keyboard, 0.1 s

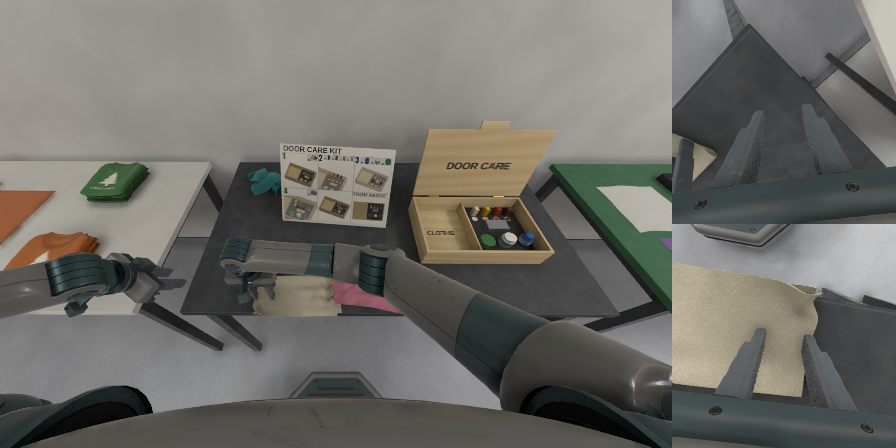R -232 756 295, 0 100 0, -100 0 -2, 42. L -459 630 296, 0 91 42, -82 -24 53, 42. Base. Head 0 52. Camera 771, 0 79 61, 100 0 0

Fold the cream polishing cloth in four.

R> f1
